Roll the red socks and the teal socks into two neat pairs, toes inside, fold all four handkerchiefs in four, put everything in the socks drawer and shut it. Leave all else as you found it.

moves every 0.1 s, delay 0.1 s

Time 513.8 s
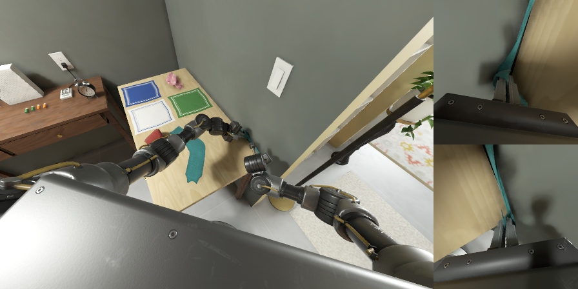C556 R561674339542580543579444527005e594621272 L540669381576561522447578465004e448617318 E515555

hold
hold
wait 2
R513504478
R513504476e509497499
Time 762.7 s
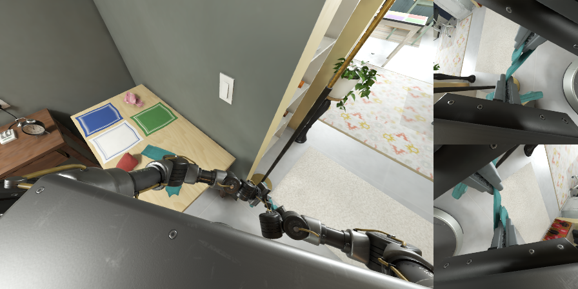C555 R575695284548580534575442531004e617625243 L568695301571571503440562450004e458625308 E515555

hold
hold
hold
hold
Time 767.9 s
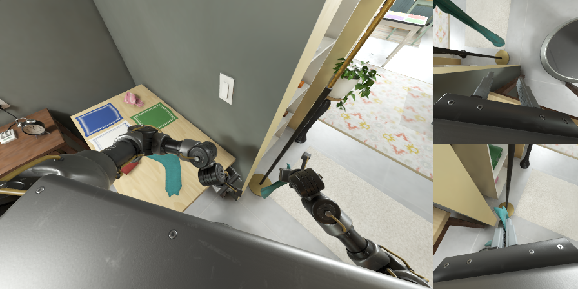C555 R581654318524582552597485479003e614630231 L521666308548586514430547446050e432607329 E515555

hold
hold
hold
hold
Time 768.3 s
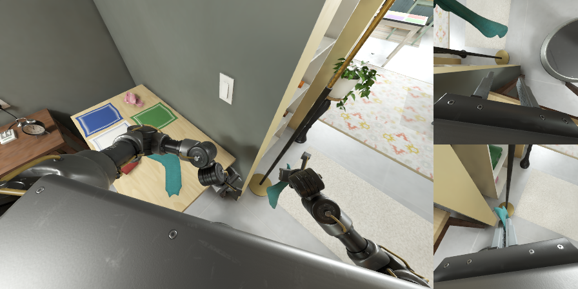C555 R581654318524582552597485479003e614630231 L521666308548586514430547446050e431607329 E515555

hold
hold
hold
hold
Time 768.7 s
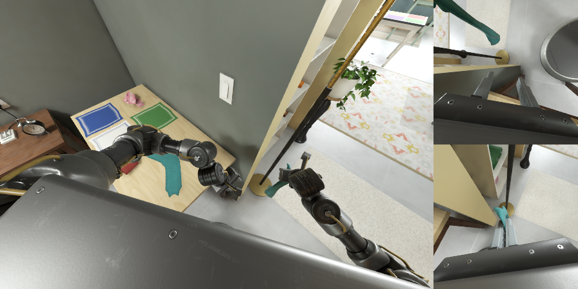C555 R581654318524582552597485479003e614630231 L521666308548586514430547446050e431607329 E515555

hold
hold
hold
hold
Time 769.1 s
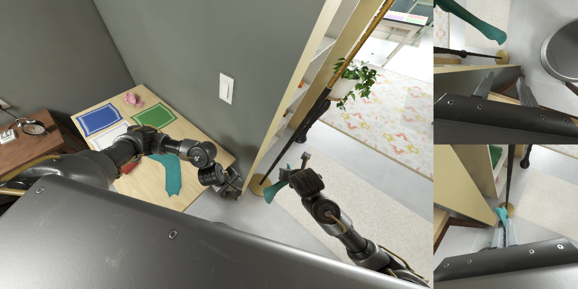C555 R581654318524582552597485479003e614630231 L521666308548586514430547446050e431607329 E515555

hold
hold
hold
hold
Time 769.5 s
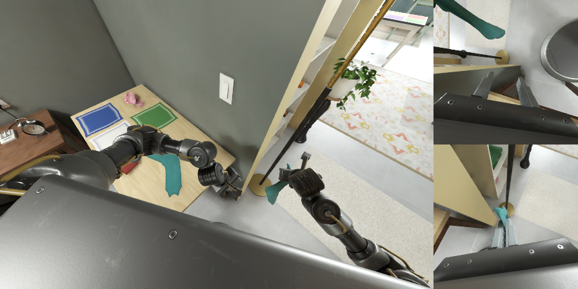C555 R581654318524582552597485479003e614630231 L521666308548586514430547446050e431607329 E515555

hold
hold
hold
hold
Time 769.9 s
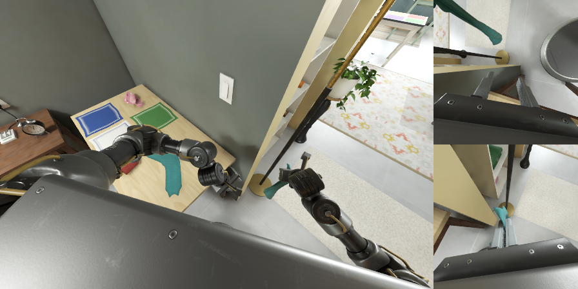C555 R581654318524582552597485479003e614630231 L521666308548586514430547446050e431607329 E515555

hold
hold
hold
hold
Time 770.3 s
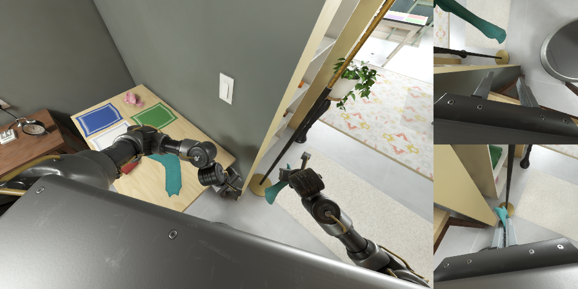C555 R581654318524582552597485479003e614630231 L521666308548586514430547446050e431607329 E515555

hold
hold
hold
hold
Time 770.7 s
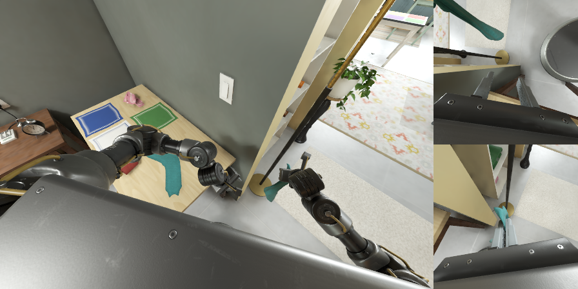C555 R581654318524582552597485479003e614630231 L521666308548586514430547446050e431607329 E515555

hold
hold
hold
hold
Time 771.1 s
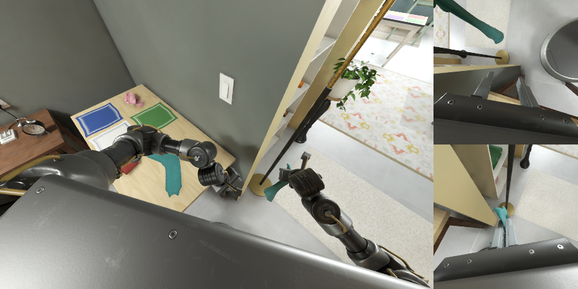C555 R581654318524582552597485479003e614630231 L521666308548586514430547446050e431607329 E515555

hold
hold
hold
hold
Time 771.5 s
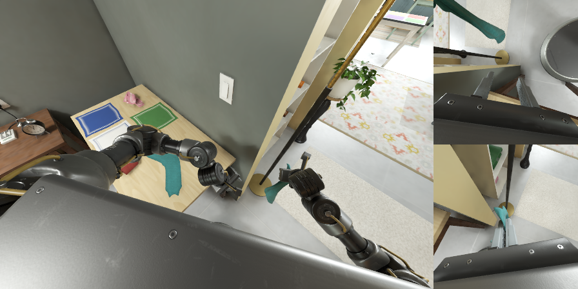C555 R581654318524582552597485479003e614630231 L521666308548586514430547446050e431607329 E515555

hold
hold
hold
L504497501500499498500
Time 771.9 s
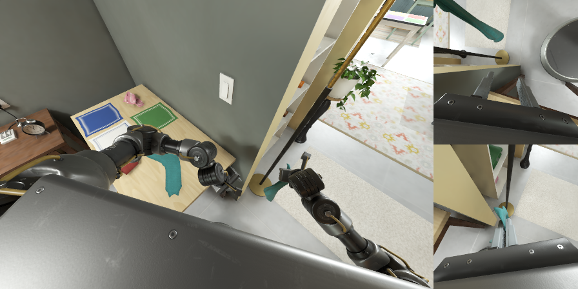C555 R581654318524582552597485479003e614630231 L521666308548586514430547446050e431607329 E515555

L513491502500496495500
L523484504499493491500
L531476508499489488500e505514489
L536469513499486485500e505521483
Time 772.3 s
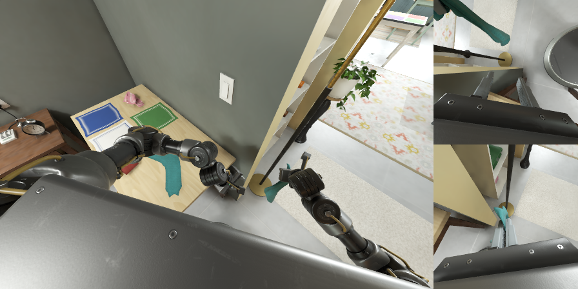C555 R581654318524582552597485479003e614630231 L528661309555582517439553441050e433610327 E515555

L536462520498481483500e505525480
L532457528497476481500e505526476
L523456537496472481500e504528471
L509459547493468482500e503530467
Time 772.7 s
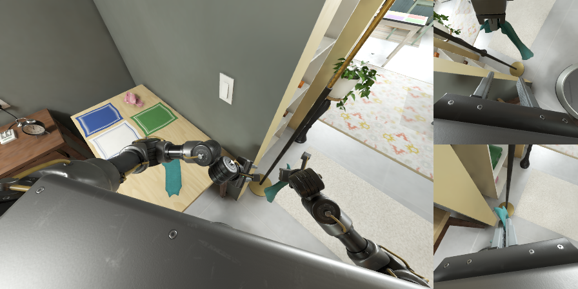C555 R581654318524582552597485479003e614630231 L541647317565570529468561428050e435617321 E515555

L492465554491465484500e503530464
L475474557488461486500e502528461
L458488555485460489500e501525461
L443502549482460491500e499521463
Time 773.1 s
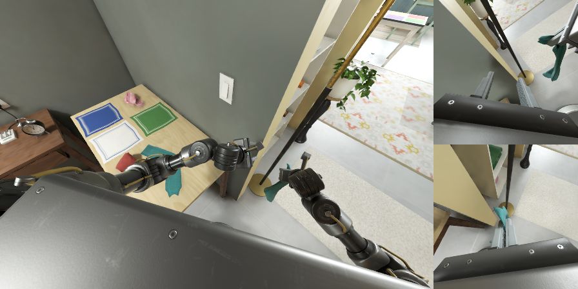C555 R581654318524582552597485479003e614630230 L537633341557561555527549417050e438633299 E515555

L432515540480461494500e497517466
L425527528478462496500e495514468
L423535514477464497500e494512469
L426538502478468498500
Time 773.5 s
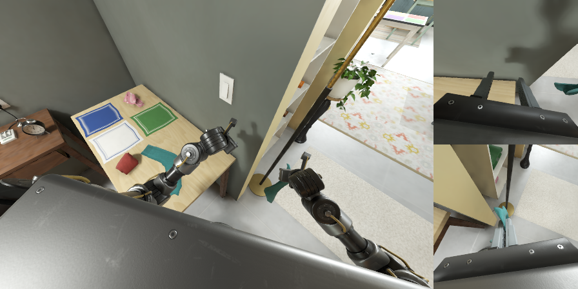C555 R581654318524582552597485479003e614630231 L509642355531576558572521434050e439641282 E515555

L432538492479472499500
L441534485481476500500
L452529483484480500500
L465522484488486500500
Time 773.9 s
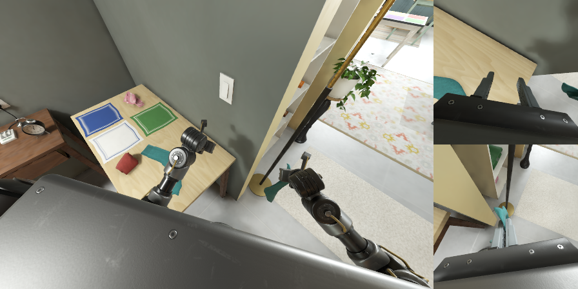C555 R581654318524582552597485479003e614630231 L482657352513590541593504462050e439644270 E515555

L476515488492491500500
L488507494496495500500
L496502498
hold
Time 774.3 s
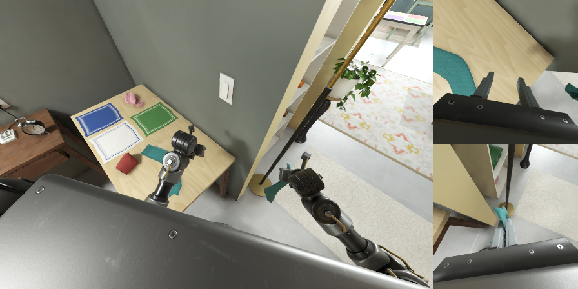C555 R581654318524582552597485479003e614630231 L474662348510594533596499473050e438644266 E515555

hold
hold
hold
R498498502501500502500
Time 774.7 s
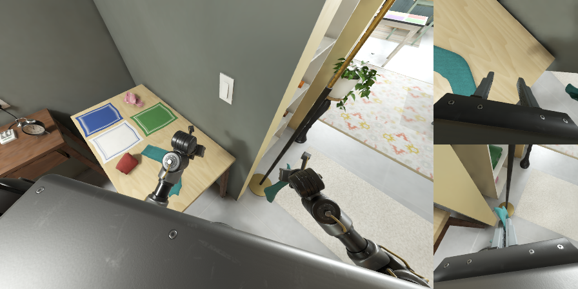C555 R581654318524582552597485479003e614630231 L474662347509594533596500473050e438644266 E515555

R494497507502500503500e483510497
R491495511503501504500e471516496
R492495512503501505500e464519494
R494497510503502507500e457520491
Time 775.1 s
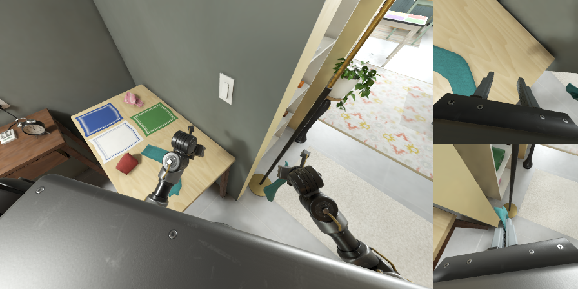C555 R579652322520582554597491478003e603636229 L474662347509594533596500473050e438644266 E515555

R498501506502503506500e457517490
R502503502501503505500e463513491
R503504499501503504500e473509492
R502503499e486504495 L500500500
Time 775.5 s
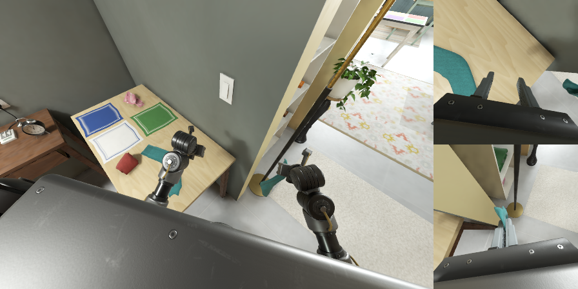C555 R578653323515582555597500474003e586642225 L474662347509594533596500473050e438644267 E515555

Re497500499
hold
hold
hold
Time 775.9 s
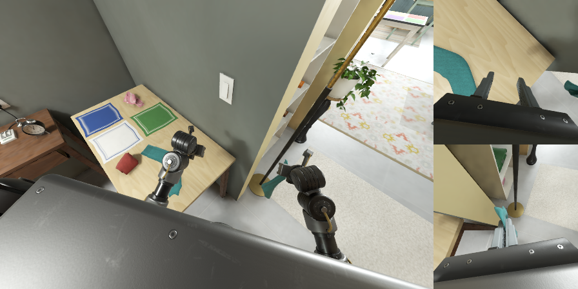C555 R579654323516582556596500473003e585642224 L474662347509594533596500473050e438644266 E515555

hold
B498500497
B496500491
B493500485
